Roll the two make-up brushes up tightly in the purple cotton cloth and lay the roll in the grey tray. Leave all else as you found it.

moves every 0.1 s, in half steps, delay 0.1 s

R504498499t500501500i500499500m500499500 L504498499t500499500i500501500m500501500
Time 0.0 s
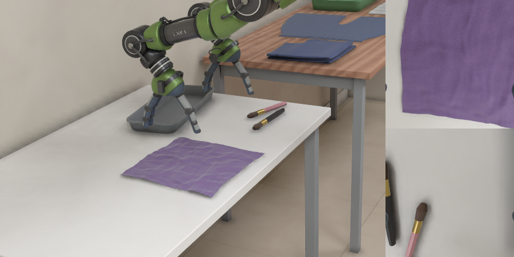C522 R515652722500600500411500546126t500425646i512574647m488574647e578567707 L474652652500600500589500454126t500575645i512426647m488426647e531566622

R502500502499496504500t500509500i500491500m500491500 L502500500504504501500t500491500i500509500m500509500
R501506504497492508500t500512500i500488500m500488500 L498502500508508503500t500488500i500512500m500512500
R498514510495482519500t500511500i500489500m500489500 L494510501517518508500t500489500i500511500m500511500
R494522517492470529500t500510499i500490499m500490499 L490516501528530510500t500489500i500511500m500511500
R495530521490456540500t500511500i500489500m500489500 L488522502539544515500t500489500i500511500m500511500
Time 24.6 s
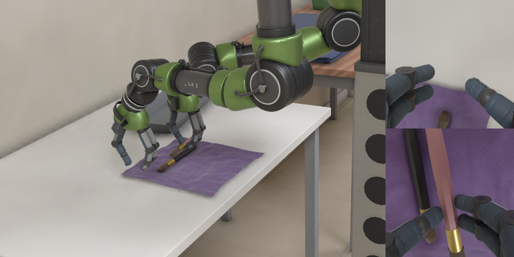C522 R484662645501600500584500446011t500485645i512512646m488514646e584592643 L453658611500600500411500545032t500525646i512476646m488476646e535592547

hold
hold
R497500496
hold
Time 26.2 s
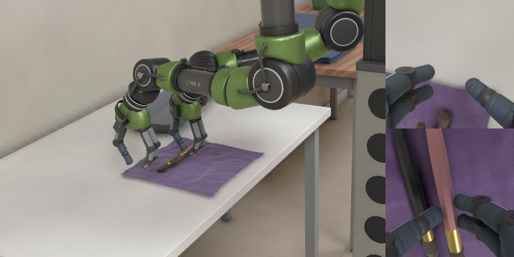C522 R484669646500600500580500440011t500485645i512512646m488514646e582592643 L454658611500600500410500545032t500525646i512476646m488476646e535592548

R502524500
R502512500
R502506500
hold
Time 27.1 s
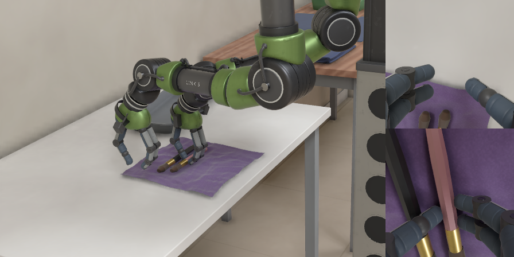C522 R484674647500600500580500439011t500485645i512512646m488514646e581592642 L454658611500600500410500545032t500525646i512476646m488476646e535592548

R502480502t500498500i500502500m500502500 L498506516
R501466508t500497500i500504500m500503500 L494512529500502500500
R499456518t500496500i500505500m500504500 L492516540
R497460545t500493500i500509500m500507500 L488518552500504500500
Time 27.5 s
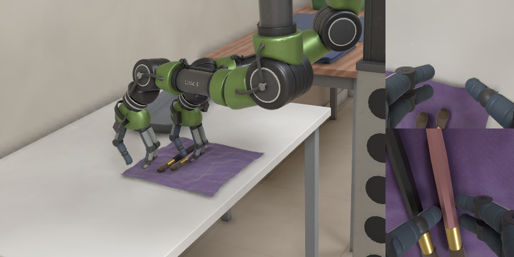C522 R484671647500600500580500439015t500482645i512514646m488516646e581592643 L454659613500600500411500545032t500525646i512476646m488476646e534592549

R493470576 L485522561
R490486609i500506500m500505500 L483524565500504500500
R485496630 L484526567500504500500
R486504636 L485524563
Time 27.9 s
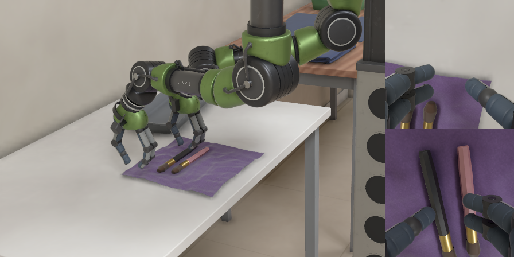C522 R483666657500600500580500439029t500476645i512523646m488522646e582592644 L451663622500600500411500546032t500525646i512476646m488476646e527593555

R487506629 L486520555
R490506607 L490514542502502502500
R493502578502498500500 L493510531502502502500
R497500545 L497506519
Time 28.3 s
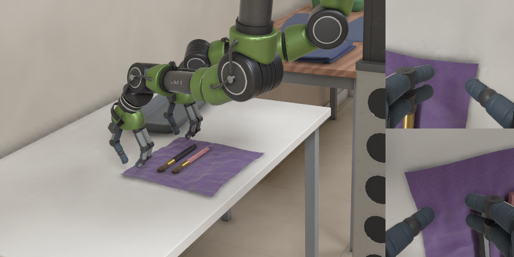C522 R480667678500600499580500439031t500475645i512524646m488524646e576591647 L448667632500600500412501548032t500525646i512476646m488476646e521592562

hold
hold
hold
L502498500
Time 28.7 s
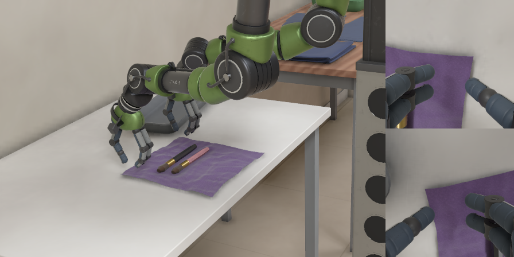C522 R480667684500600500580500440031t500475645i512524646m488524646e574591649 L448667634500600500413500548032t500525646i512476646m488476646e520592563

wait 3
R502498498
hold
hold
R501506494 L504508497
R501516490 L506518497
R500530488500502500500 L505530495
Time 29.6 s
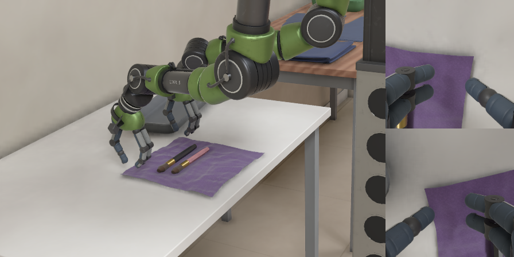C522 R480668684500600500580500440031t500475645i512524646m488524646e574591649 L448668634500600500412500548032t500525646i512476646m488476646e520592563

R499536490 L506536497500502498500
R501536494 L504534497
R499528496 L502526500
L502516498
